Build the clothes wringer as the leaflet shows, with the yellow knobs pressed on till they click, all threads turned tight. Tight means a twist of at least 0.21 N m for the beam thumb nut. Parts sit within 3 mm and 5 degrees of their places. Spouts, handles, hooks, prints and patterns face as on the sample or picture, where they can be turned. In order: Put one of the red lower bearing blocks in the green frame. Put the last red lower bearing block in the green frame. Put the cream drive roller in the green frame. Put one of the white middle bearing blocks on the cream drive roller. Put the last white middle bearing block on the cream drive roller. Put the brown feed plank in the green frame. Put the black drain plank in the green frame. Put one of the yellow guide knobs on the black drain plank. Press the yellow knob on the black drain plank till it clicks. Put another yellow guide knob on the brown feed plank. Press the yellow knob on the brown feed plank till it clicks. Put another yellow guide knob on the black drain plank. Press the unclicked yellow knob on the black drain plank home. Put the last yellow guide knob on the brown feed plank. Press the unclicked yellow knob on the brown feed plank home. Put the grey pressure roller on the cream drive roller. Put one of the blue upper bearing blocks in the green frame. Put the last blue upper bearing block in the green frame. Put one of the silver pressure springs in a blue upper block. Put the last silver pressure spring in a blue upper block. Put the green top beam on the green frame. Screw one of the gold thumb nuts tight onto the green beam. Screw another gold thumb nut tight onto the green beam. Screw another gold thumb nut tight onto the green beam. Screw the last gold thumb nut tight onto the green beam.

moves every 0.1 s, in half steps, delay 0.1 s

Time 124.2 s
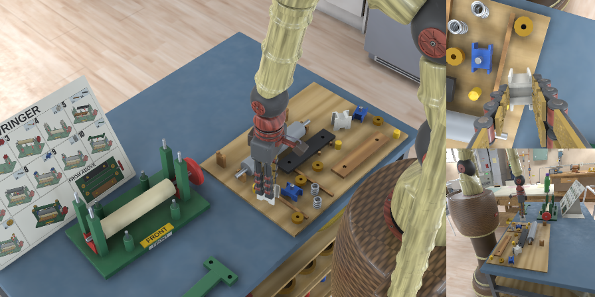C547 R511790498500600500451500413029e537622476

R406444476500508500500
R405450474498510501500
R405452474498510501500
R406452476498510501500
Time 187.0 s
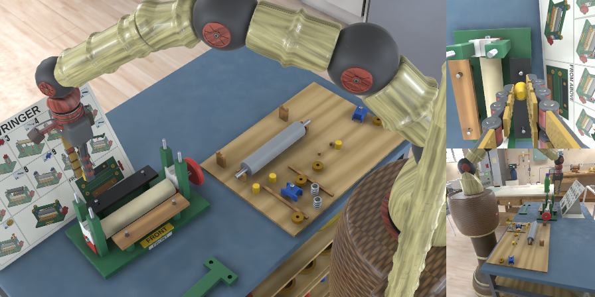C547 R407773492501600500435501576016e494650463

R508574501
R506552501
R506530501
hold
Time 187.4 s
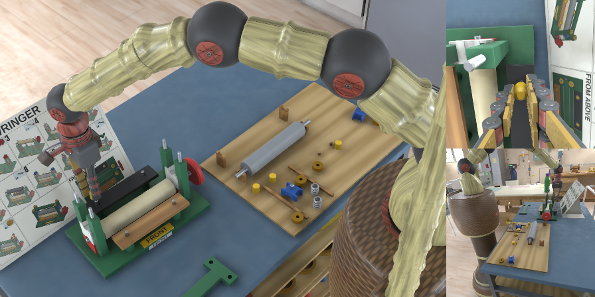C547 R407785492500600500435500576016e492657464

hold
hold
hold
hold
hold
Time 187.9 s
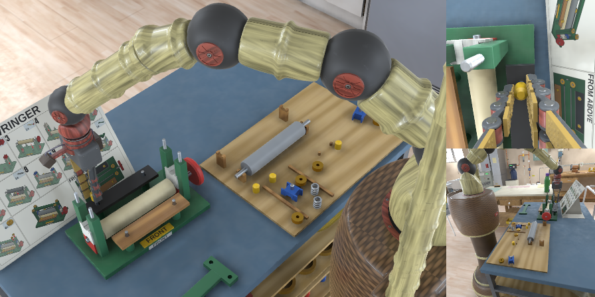C547 R408786492500600500435500576016e491657464

R506496501
hold
hold
hold
R503502500
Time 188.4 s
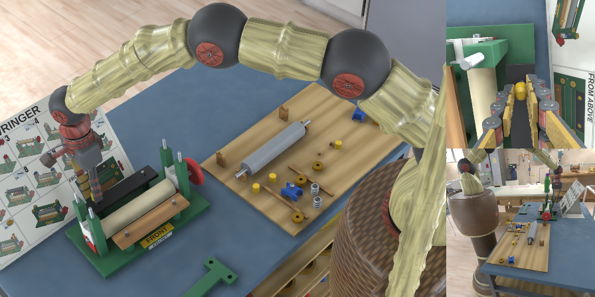C547 R408786492500600500435500576016e491657464

R503506500
R504508502
R503504500
R504504499
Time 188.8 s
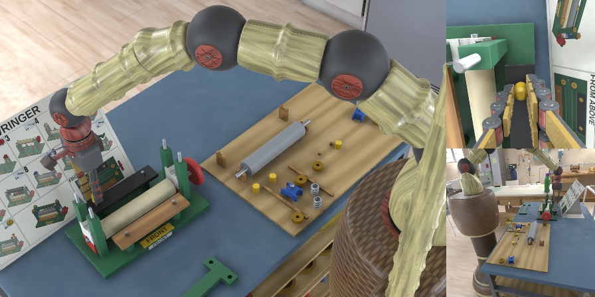C547 R408789492500600500435500576016e491659465

R504504499
R503502500
hold
hold
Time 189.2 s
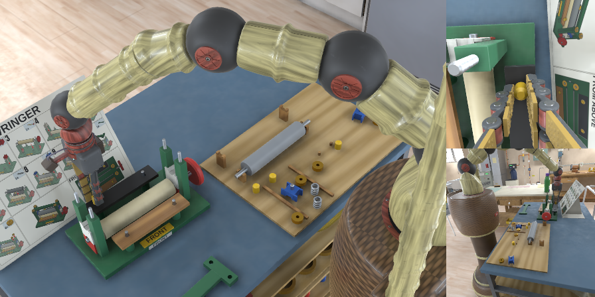C547 R408790492500600500435500576016e491660465

hold
R504504499500500500510
R504510499500500500509
hold
hold
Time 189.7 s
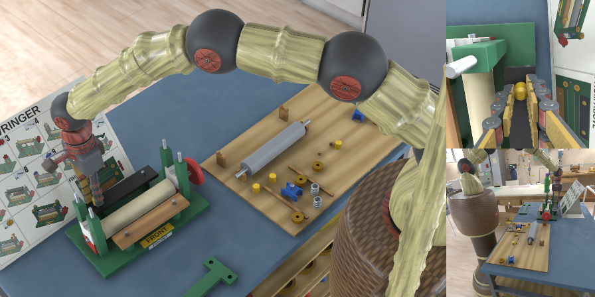C547 R408791492500600500435500576016e490661465

R504490499
R503478500
R503470500
R503474500
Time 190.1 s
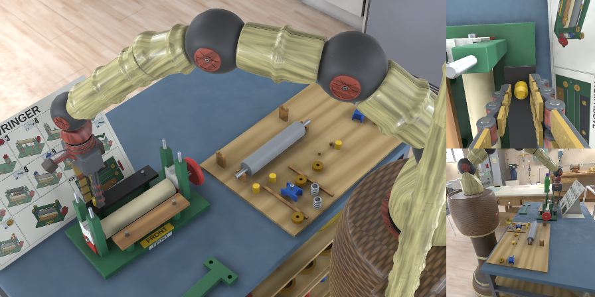C547 R408790492500600500435500576025e491660465

R500480503
R497486505
hold
hold
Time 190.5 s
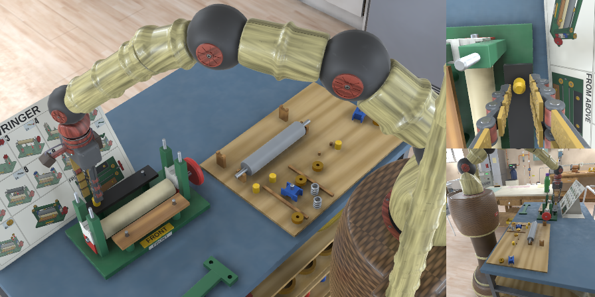C547 R407786493500600500435500576025e491658465

hold
hold
hold
R503496500500500500475
R503496500
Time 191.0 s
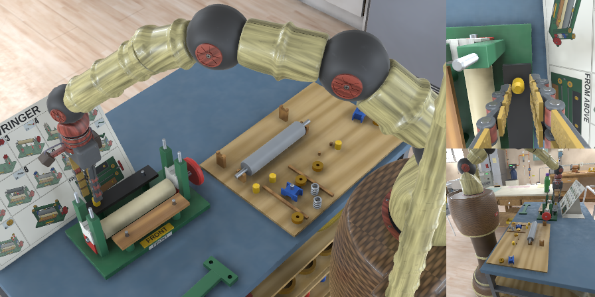C547 R407786493500600500435500576025e491658465

hold
hold
hold
hold
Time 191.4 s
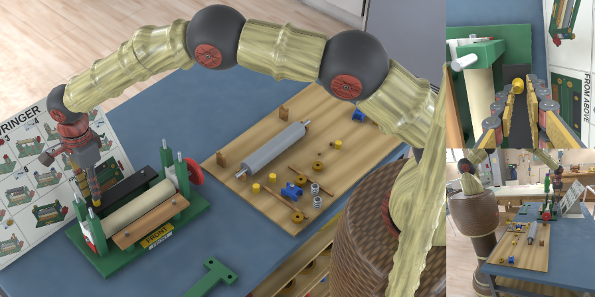C547 R407786493500600500435500576008e491658465

hold
hold
hold
R503500500
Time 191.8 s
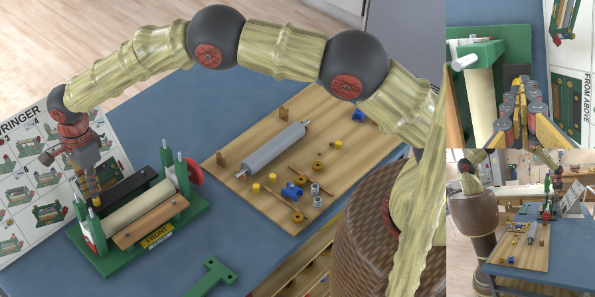C547 R407786493500600500435500576000e491658465

R503504500
R504508499
R504510499
R504512499
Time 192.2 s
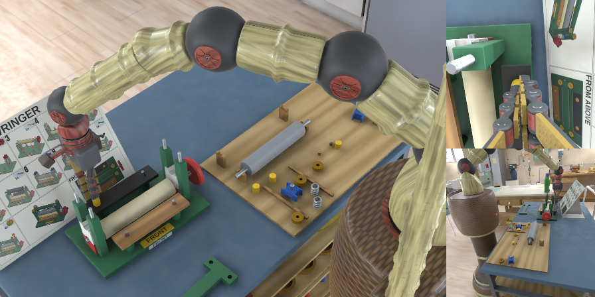C547 R407788493500600500435500576000e491659465

R504516499
R506522498
R506528498
R507532499
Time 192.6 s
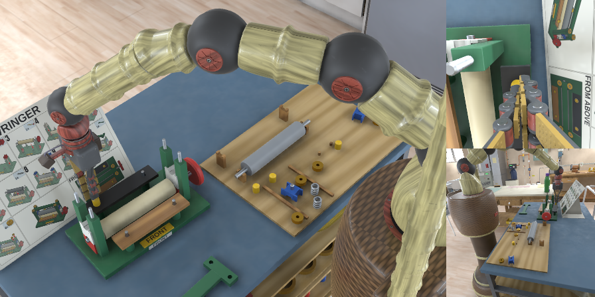C547 R407788493500600500435500576000e490661465

R507534499
hold
hold
R507514499500500500528
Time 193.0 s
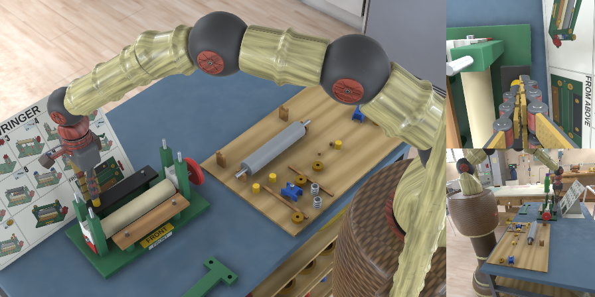C547 R407788493500600500435500576000e489663466

R507494499
R507476499
R509454498
R509418498
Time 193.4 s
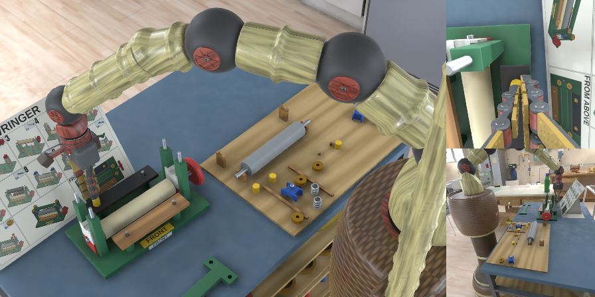C547 R406786493501600500435501576005e490660465

R514398499
R541398506
R569416516
R597444525
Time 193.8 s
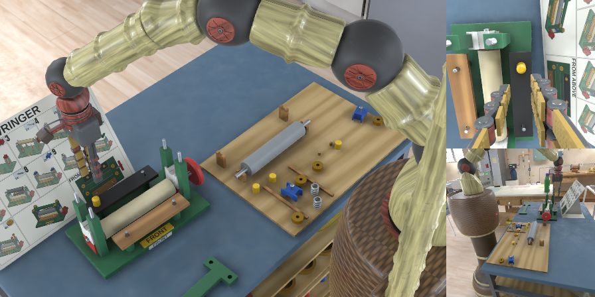C547 R412767494499600500435499576028e497645464

R615472528499498498500
R625490530
R625492530
R625494528500498497500
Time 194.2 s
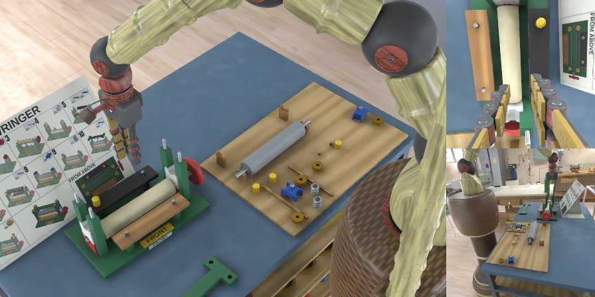C547 R439762501499600500434500575028e515626466

R625494528
R623494529500498497500
R625494530499498498500
R625496530
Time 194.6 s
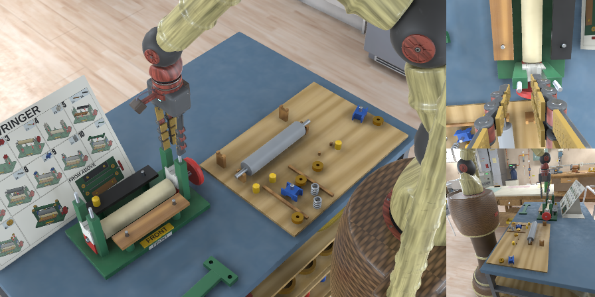C547 R465761507499600500433500574028e529617469

R625494530502498499500
R625494530
R623494529500498497500
R623498529
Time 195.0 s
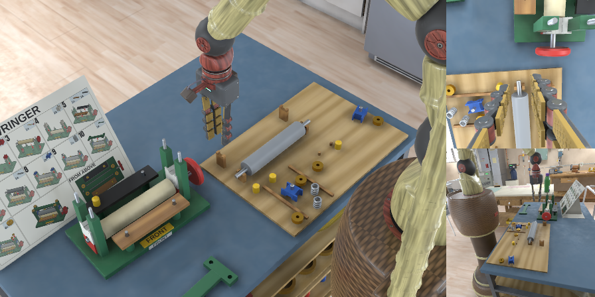C547 R488760513499600500432499574028e540612470

R622504530500498497500
R615526528
R598554523
R561588515
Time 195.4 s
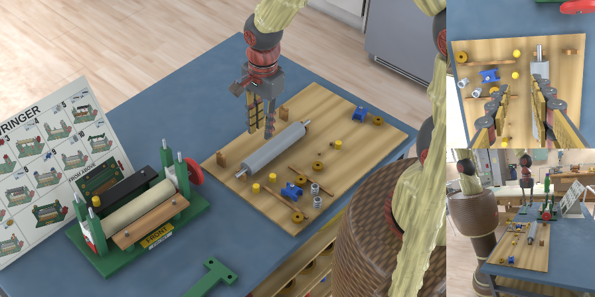C547 R515766519499600500432500573028e552610475

R523610507502498499500
R504614502
R500602500
R500574497
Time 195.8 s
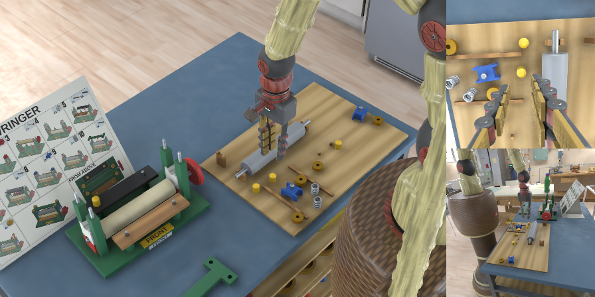C547 R518787520500600500431501572028e546621484

R502548496501500502500
R502522499
hold
hold
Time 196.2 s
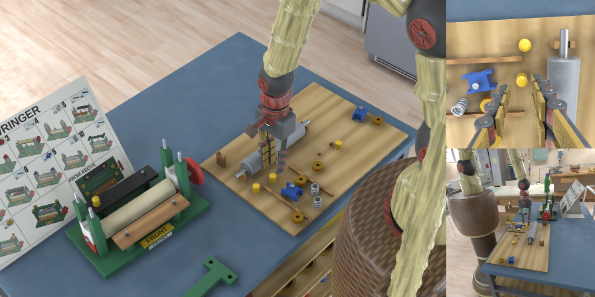C547 R518796520500600500431500572028e542629490

hold
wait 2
R500500500
hold
hold
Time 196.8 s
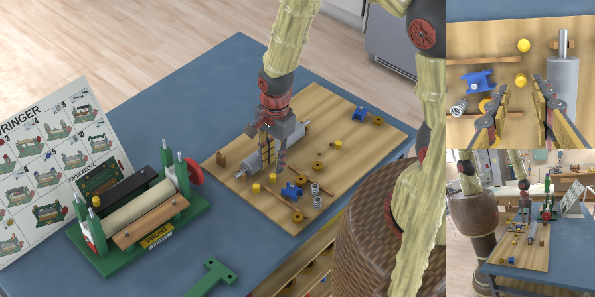C547 R517796520500600500431500572028e542630490

R502496499
hold
R502500499
R502512499
R502526499
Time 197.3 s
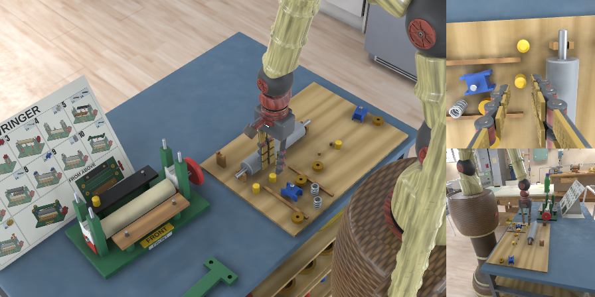C547 R517797520500600500431500572028e542630490

R503536497
R502538499
R502528499
R503518497
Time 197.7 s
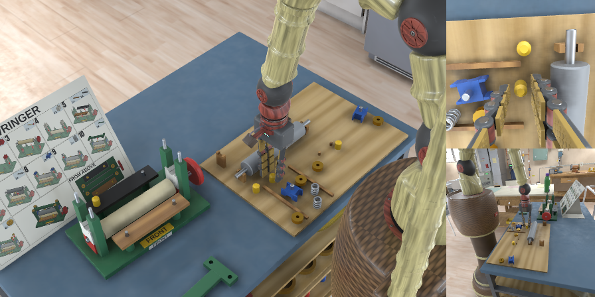C547 R517805520500600500431500572028e539636493

hold
R503500497
hold
hold
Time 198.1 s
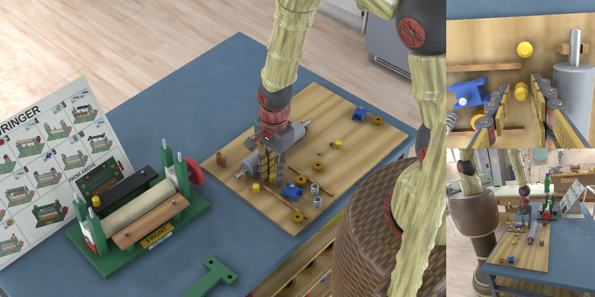C547 R517806520500600500431500572028e538638494

R503498500500500500481
hold
hold
R502496499
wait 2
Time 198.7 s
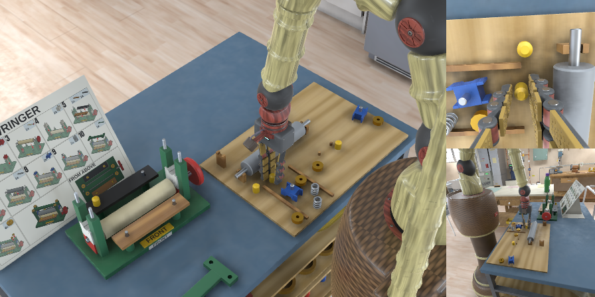C547 R517806520500600500431500572016e538638494

hold
hold
hold
hold
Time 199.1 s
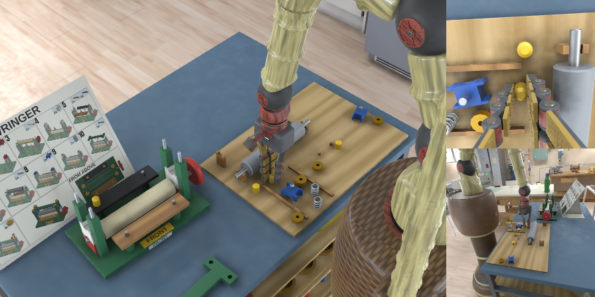C547 R517806520500600500431500572016e538638494

R502490499
R502478499
R495460497
R484442490
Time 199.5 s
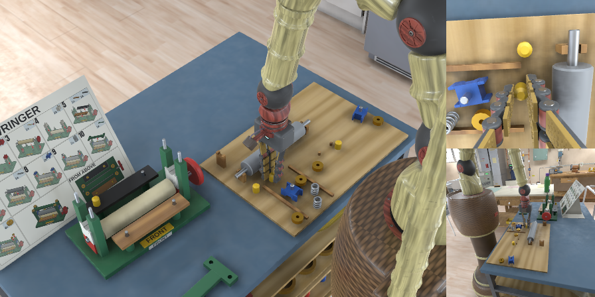C547 R517805520500600500431500572016e539636493

R464438478
R440446464
R423462452
R412476448
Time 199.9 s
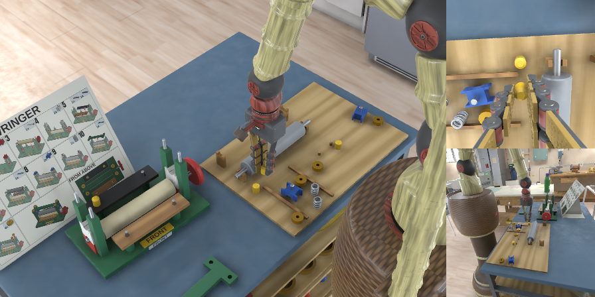C547 R510793515500600501431499572016e538628485

R409486448498502501500
R412488448
R413488447498502501500
R413486447500502503500
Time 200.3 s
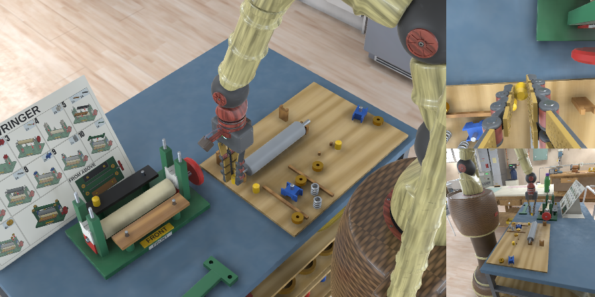C547 R490790504501600500432500573016e528627476

R413488447498504501500
R412488448
R412488448
R413488447500502503500
